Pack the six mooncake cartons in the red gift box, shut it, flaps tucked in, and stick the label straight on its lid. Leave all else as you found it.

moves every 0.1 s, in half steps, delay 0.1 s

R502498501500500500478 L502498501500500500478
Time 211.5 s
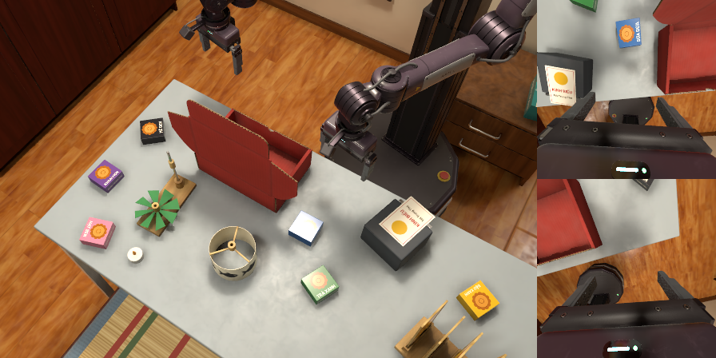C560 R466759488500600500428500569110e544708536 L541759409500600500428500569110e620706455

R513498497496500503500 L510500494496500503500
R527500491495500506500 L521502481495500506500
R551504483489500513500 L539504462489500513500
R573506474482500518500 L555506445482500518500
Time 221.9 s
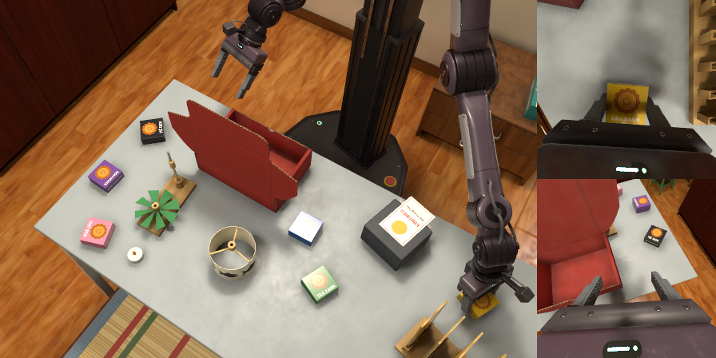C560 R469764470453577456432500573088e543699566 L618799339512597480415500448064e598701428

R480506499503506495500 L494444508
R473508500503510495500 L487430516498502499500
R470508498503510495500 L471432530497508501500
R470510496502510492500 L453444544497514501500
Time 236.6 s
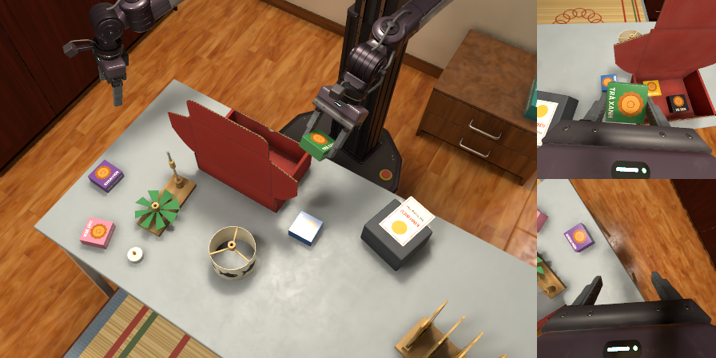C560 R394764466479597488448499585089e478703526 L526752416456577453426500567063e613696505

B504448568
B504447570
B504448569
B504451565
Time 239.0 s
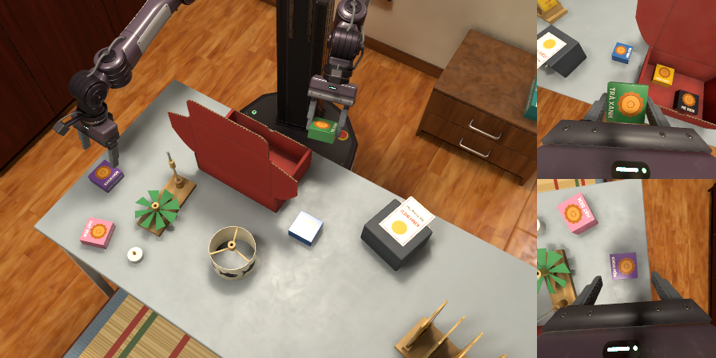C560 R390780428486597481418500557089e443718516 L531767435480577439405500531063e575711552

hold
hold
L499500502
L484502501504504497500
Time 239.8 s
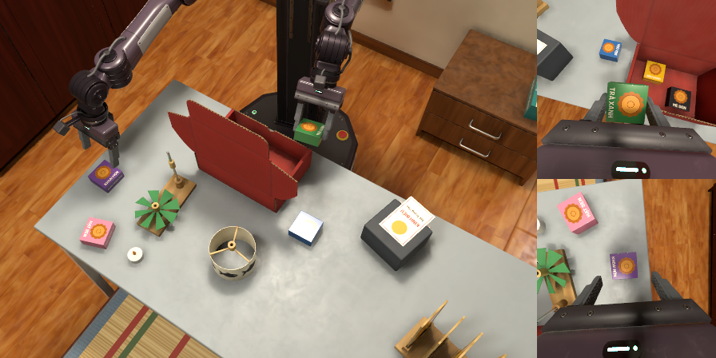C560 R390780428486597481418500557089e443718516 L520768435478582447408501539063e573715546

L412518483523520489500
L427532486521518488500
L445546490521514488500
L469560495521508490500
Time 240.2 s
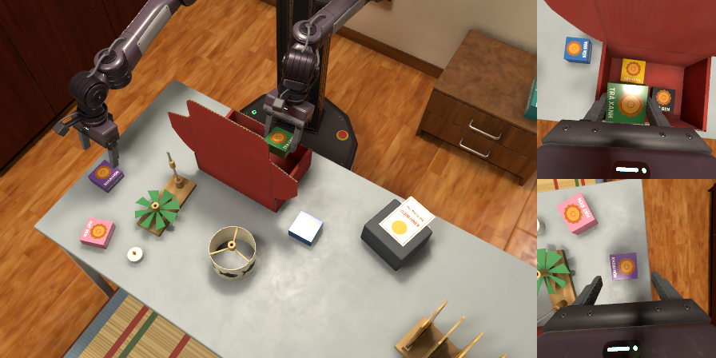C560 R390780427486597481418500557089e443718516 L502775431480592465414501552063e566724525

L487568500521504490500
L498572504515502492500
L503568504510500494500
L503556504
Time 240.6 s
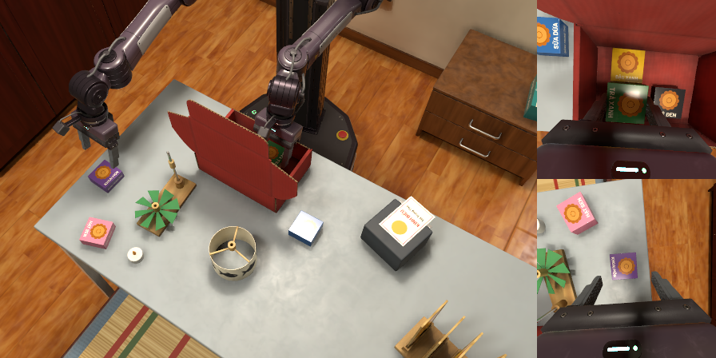C560 R390780428486597481418500557089e443719516 L499790431486597479416500554063e557725516

L502542501
L502526501
L502514501500500500514
L502506501
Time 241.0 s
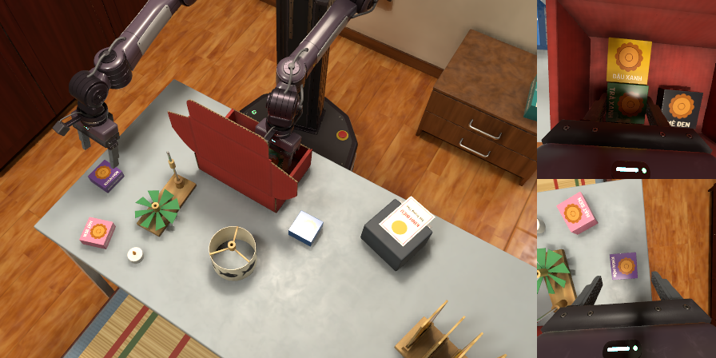C560 R390780428486597481418500557089e443719516 L499799431487597480416500554063e554725515

hold
hold
L502500501
hold
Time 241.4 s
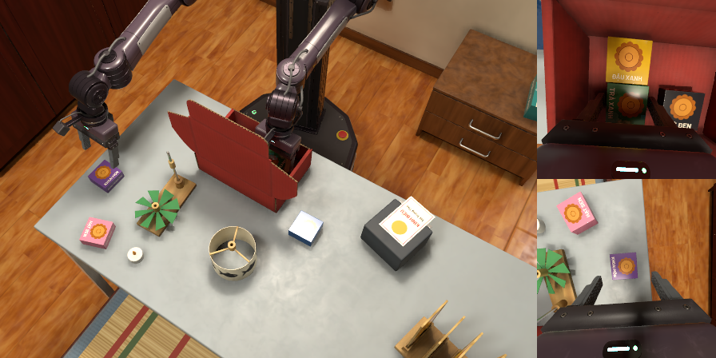C560 R390780428486597481418500557089e443718516 L499799430487597480416500554077e553725515

L503496504
L504484502
L502466501499500502500
L502440501496500504500
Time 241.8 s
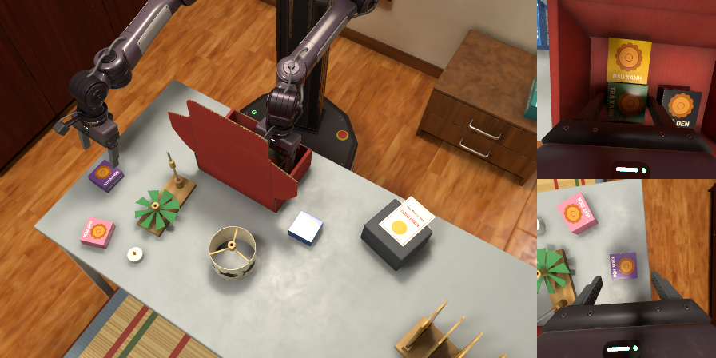C560 R390780428486597481418500557089e443719516 L499797430487597480416500554077e554725515

L503418499490500506511
L508410493485500508500
L513416482483500512500
L530442459486498511500
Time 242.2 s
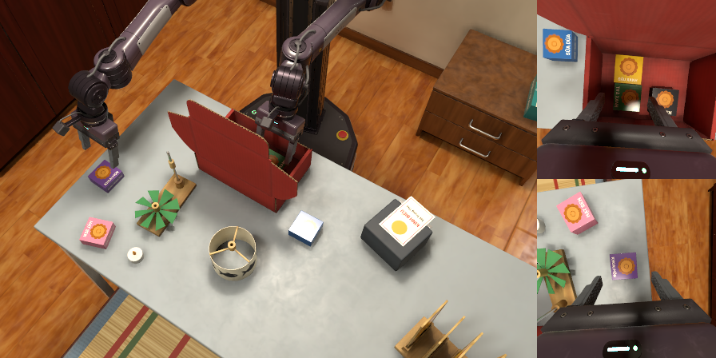C560 R390780428486597481418500557089e443719516 L500780429482594472416500554077e560725518

L546468436489498508500
L557486421491498504500
L562494417494498504500e466500470
L565496419495498502500e480502456
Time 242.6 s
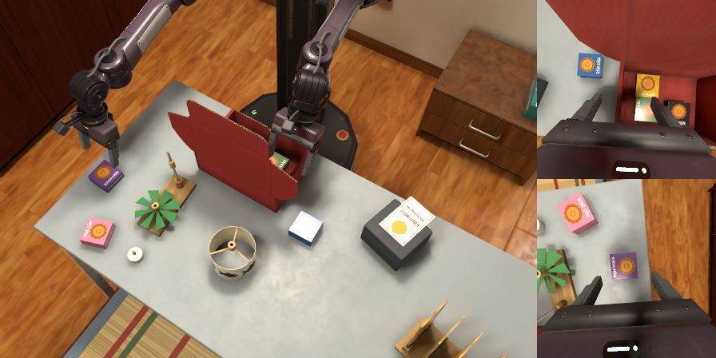C560 R390780428486597481418500557089e443718516 L510773414477591464415500553088e556725519

L565502423495498502500e489502450
L555518431494498504500e494500450
L537532445496498504500e496500455
L516538463496498503500e497498465
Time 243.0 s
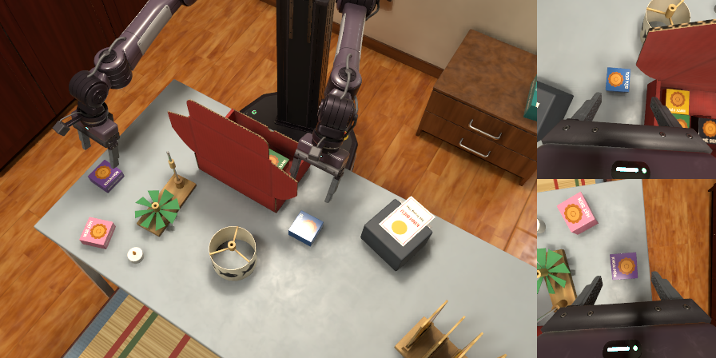C560 R390780428486597481418500557089e443719516 L522776398476589461415500552088e553725510

L501534480
L497518492497500501500
hold
hold
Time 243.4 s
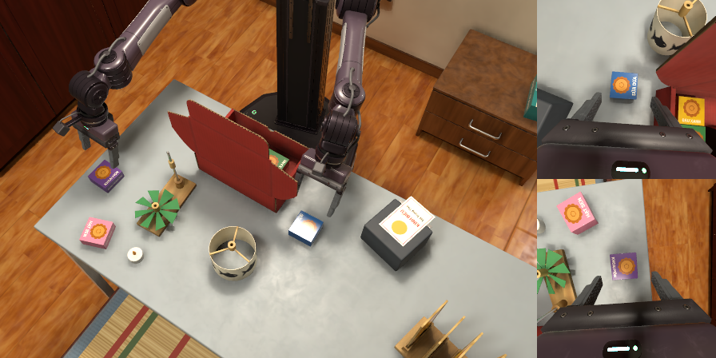C560 R390780428486597481418500557089e443718516 L523782393475588459414500552088e552725505

hold
hold
L502500501
L504500502
hold
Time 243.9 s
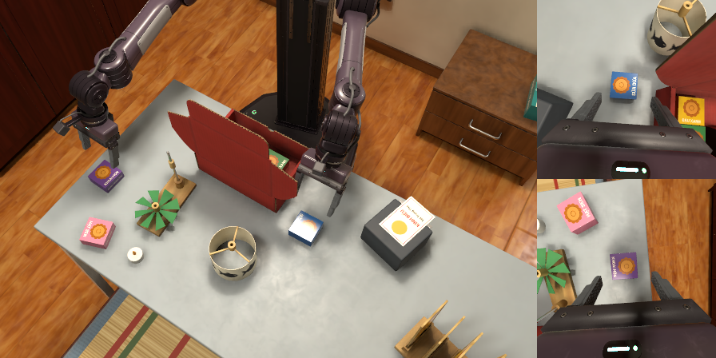C560 R390780428486597481418500557089e443718516 L523782393475588459414500552088e552725505

hold
hold
L501510494
L500526487
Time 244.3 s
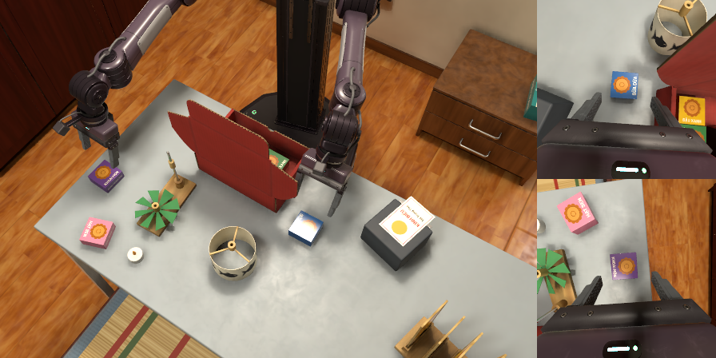C560 R390780428486597481418500557089e443718516 L523782393475588459414500552088e552725505

L497546479500498500500
L495558470
L490556470
L488548476
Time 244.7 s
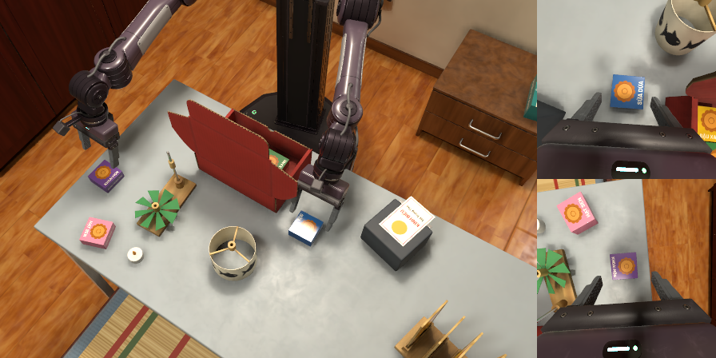C560 R390780428486597481418500557089e443718516 L522794387476588459414500551088e552724498

L490532484
L496516494
L498504499
hold
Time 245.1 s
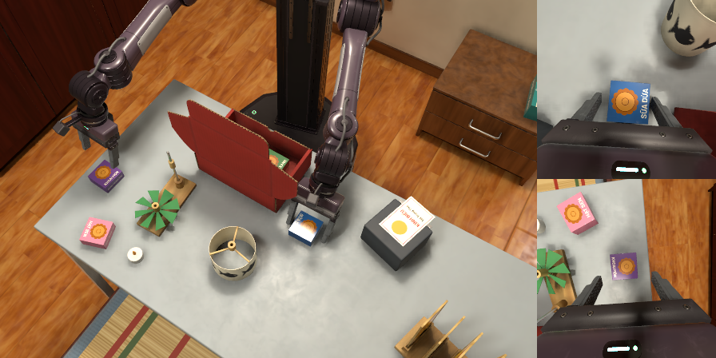C560 R390780428486597481418500557089e443719516 L520800384476588459414500551088e552722491

hold
L502500501500500500468
hold
hold
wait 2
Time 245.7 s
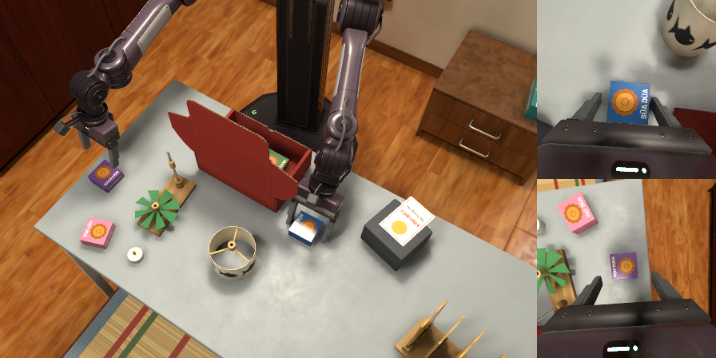C560 R390780428486597481418500557089e443718516 L520800384476588459414500551083e552722491

hold
hold
hold
L500498504
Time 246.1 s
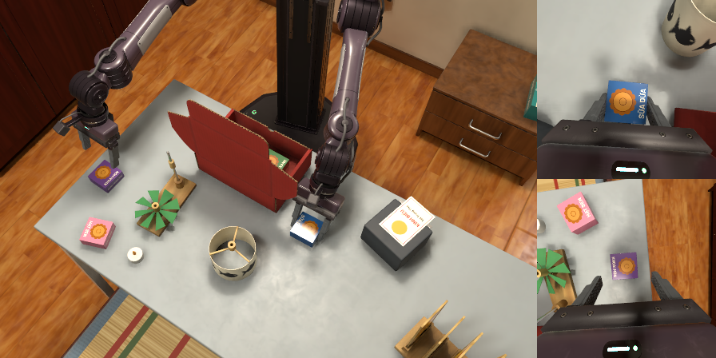C560 R390780428486597481418500557089e443718516 L520800384475588459414500551064e552722491

L502484505500500500490
L504468506
L506446510
L512434521
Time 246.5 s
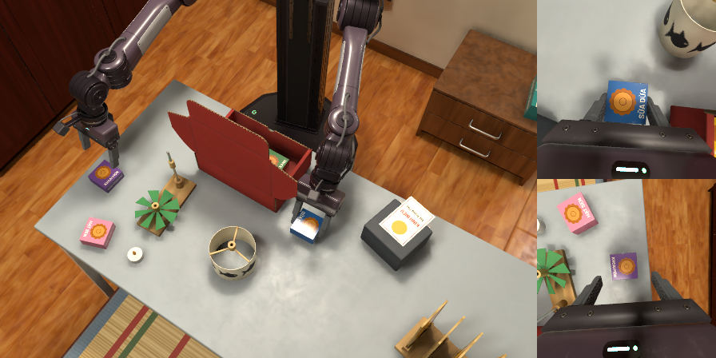C560 R390780427486597481418500557089e443718516 L521796385476588459414500551064e552723493

L523442543
L534460562500502500500
L538472575
L534476580
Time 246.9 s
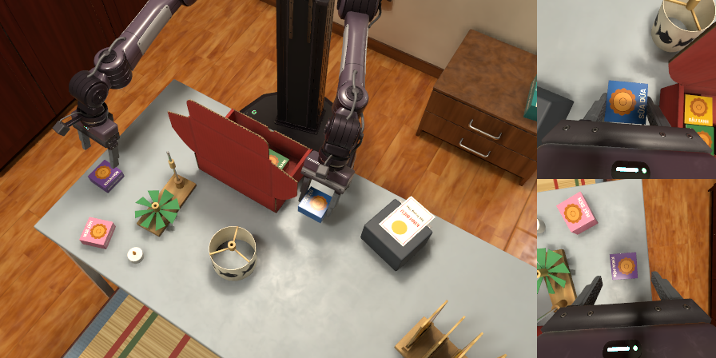C560 R390780428486597481418500557089e443719516 L526784395475588459414500552063e553725505

L511462564500502500500e516500557
L483448543
L454450529
L430460523500502500500
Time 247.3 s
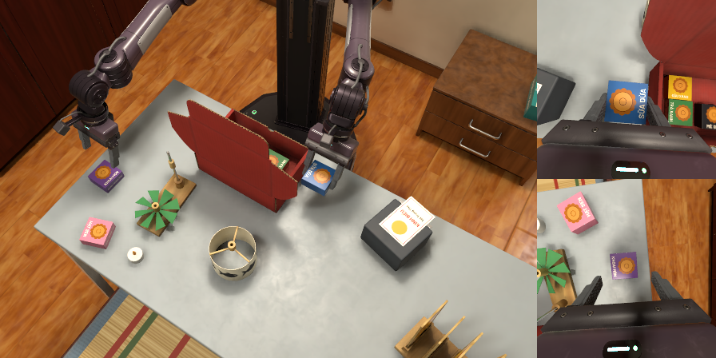C560 R390780428486597481418500557089e443719516 L526775408475588459415500552063e556725519

L417480528
L409498535
L408508536499502502500
L411508534
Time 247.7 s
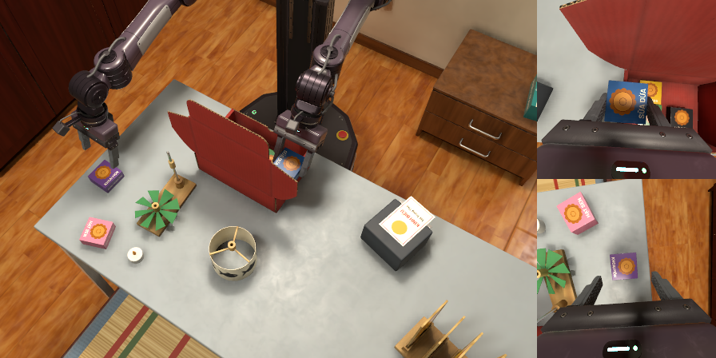C560 R390780428486597481418500557089e443718516 L507772414475588459415500553063e562725518

L431506526
L455504518500502500500
L479502512
hold
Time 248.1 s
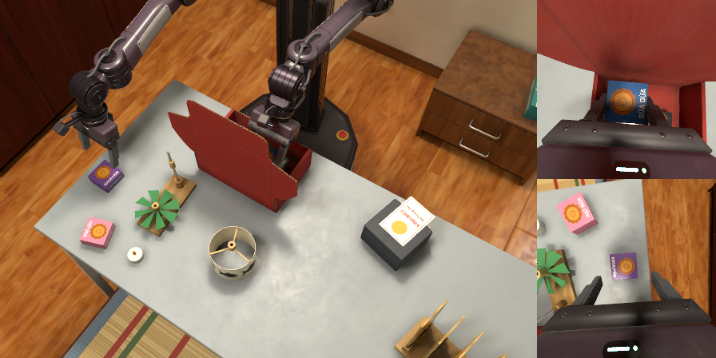C560 R390780428486597481418500557089e443719516 L493774419474588460416500554063e563726513

hold
hold
R503512499 L496512494
R503528495 L493528487
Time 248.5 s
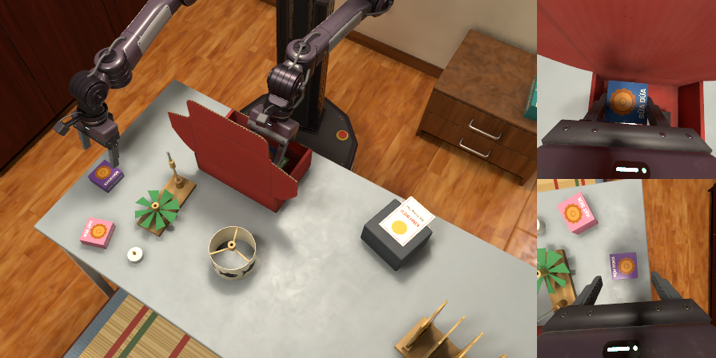C560 R390780428486597481418500557089e443719516 L493774419474588460416500555063e563726513

R501548489 L490546484
R500564487 L491560487
R498564486 L496558491
R495552488 L501548498
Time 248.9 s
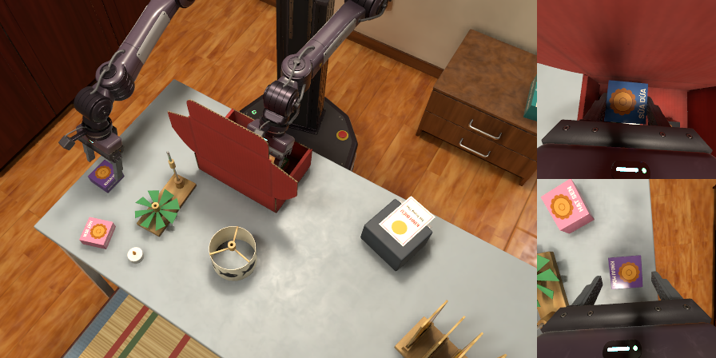C560 R389794424487597481418500557089e441715510 L490787415474588460416500554063e558726510

R496532494 L501532503
R501516498 L501516503
R502506501 L502504501
hold
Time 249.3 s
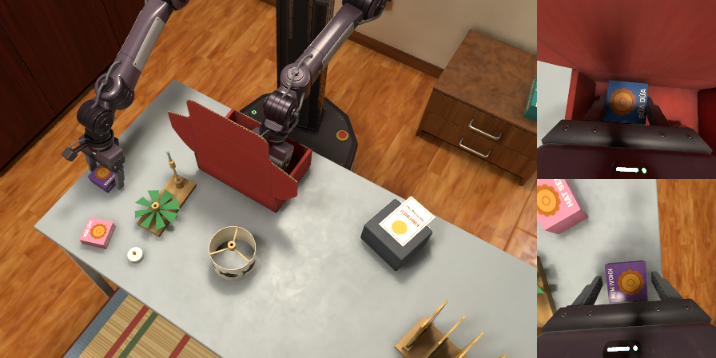C560 R389800423486597481418500557089e439713507 L490792416474588460416500555063e558725509

hold
R504498502500502500468 L502500501500500500514
hold
hold
R501496503
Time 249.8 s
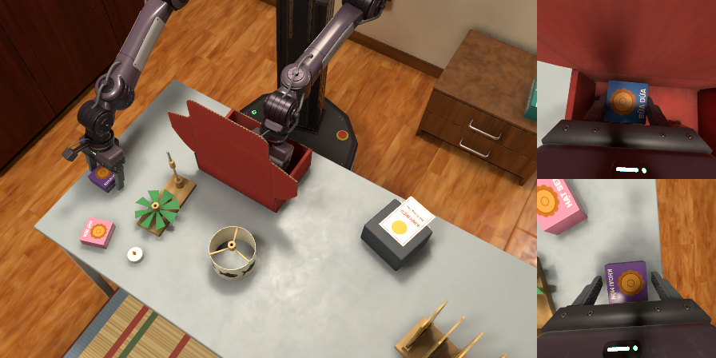C560 R389800423486597481418500558085e439712506 L490792415474588460416500555063e557725509

hold
hold
R503494504 L504496502
R503482504 L504490502
